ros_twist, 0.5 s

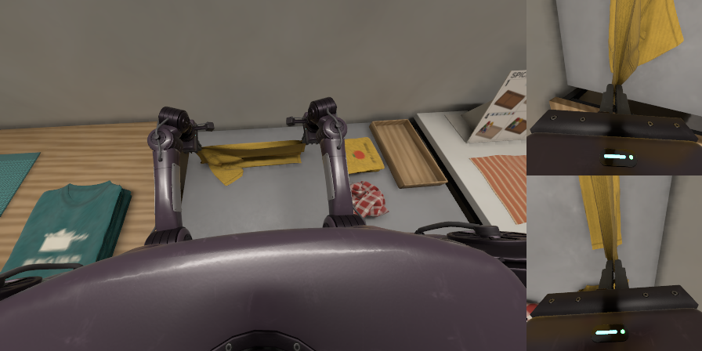R 581 -228 899, 26 -1 -97, 97 -1 26, 3. L 586 216 898, 25 0 -97, -97 0 -25, 3. Base. Head -6 62. Camera 121 -6 1482, 47 -5 -88, -10 -100 0

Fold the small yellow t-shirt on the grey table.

right_twist: {linear: {x: -0.071, y: 0.000, z: -0.071}, angular: {x: 0.00, y: -0.04, z: 0.00}}
right_gripper: {position: 0.002}
left_twist: {linear: {x: -0.072, y: 0.000, z: -0.071}, angular: {x: -0.01, y: -0.03, z: 0.00}}
left_gripper: {position: 0.002}
cmd_vel: {linear: {x: 0.000, y: 0.000}, angular: {z: 0.000}}
head: {pan: 0.00, tilt: 0.00}
